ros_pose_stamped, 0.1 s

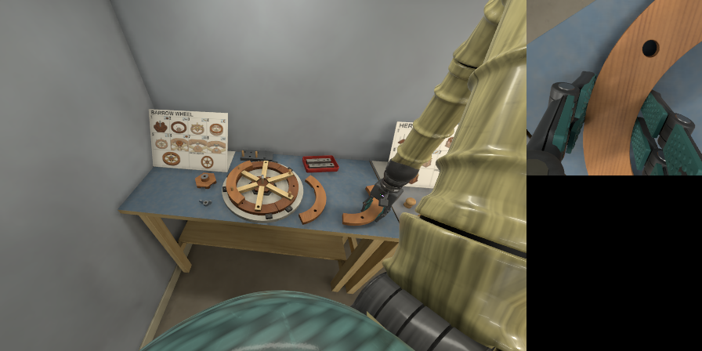R 355 -635 21, 0 1 -100, 97 23 0, 46. Base. Head -24 43. Camera 127 -37 645, 67 -30 -68, -41 -91 0
pose: {position: {x: 0.3555, y: -0.6352, z: 0.0206}, orientation: {x: -0.621, y: -0.784, z: -0.001, w: 0.003}}
gripper: {position: 0.0463}
base: {forward: 0.0000, left: 0.0000, turn_left: 0.000}
head: {pan: -0.424, tilt: 0.748}

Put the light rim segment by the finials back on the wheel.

pose: {position: {x: 0.3581, y: -0.6304, z: 0.0660}, orientation: {x: -0.624, y: -0.781, z: 0.003, w: 0.002}}
gripper: {position: 0.0366}
